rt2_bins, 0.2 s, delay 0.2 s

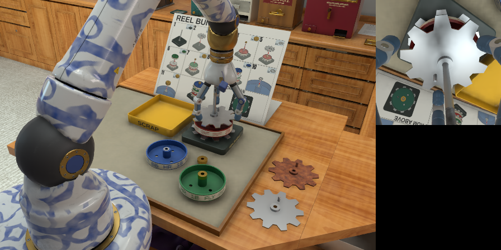R 562 17 102, 0 0 -100, -11 99 0, 102, tips 0 -59 147, 51 30 147, -51 29 147. Base. Camera -165 -411 572, 69 50 -53, 59 -80 1

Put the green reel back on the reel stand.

0 128 128 146 128 128 128 71 128 128 128 128 128 128 128 128 128 128 128 128
